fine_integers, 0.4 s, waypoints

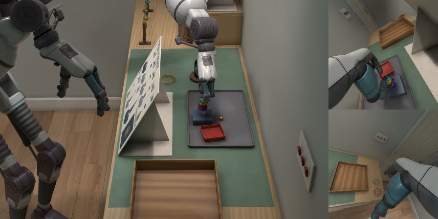R 729 -329 419, 0 0 -100, 100 0 0, 119, tips 21 -14 152, 30 130 154, 6 130 155. L 789 265 113, 0 0 -100, -66 75 0, 13, tips 24 -35 133, 26 -82 136, 8 -54 93. Base. Camera 1518 -1173 1150, -44 70 -56, 85 52 -2
72899,-32882,41896,-22211,-22218,32,11900,2131,-1357,15192,2993,12958,15361,575,13027,15451,78888,26549,11344,-11051,29383,34,1268,2439,-3489,13326,2605,-8166,13557,800,-5428,9298,0,0,0

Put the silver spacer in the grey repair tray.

72941,-32896,41961,-22214,-22217,25,11900,2125,-1353,15192,2996,12954,15362,572,13023,15453,78798,26354,10437,-11051,29382,27,540,2435,-3805,13328,2730,-7354,13560,797,-5430,9311,-3,-5,-2
